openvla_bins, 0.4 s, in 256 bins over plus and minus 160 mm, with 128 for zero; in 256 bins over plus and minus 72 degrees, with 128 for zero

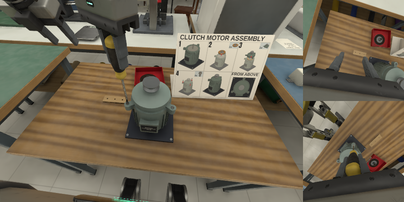R -78 -94 276, 0 63 77, -76 -50 41, 29. L -272 -190 375, 3 26 96, 100 6 -5, 56. Base. Head 6 51. Camera 490, 0 -63 -78

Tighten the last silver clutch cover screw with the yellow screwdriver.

127 128 128 128 71 59 1 128 128 128 128 128 128 131 128 128 128 128 128
